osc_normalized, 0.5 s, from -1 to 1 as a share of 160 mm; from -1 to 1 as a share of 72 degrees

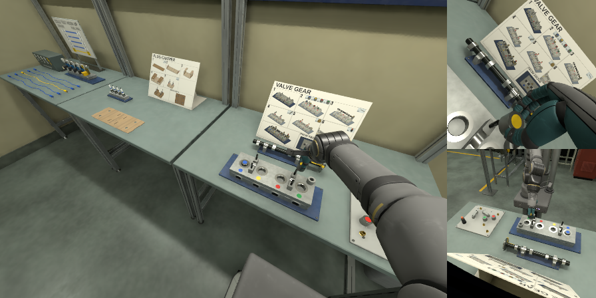R 474 132 145, 0 0 -100, 100 6 0, 23, tips 13 22 104, 20 58 105, 6 58 105. Base. Camera 10 199 596, 62 34 -71, 49 -87 0

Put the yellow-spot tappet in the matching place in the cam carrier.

[-0.098, 0.602, -0.259, -0.001, 0.000, 0.061, 0.80, 0.000, 0.000, 0.000, 0.000, 0.000, 0.000, 0.000, 0.000, 0.000, 0.000, 0.000, 0.000]
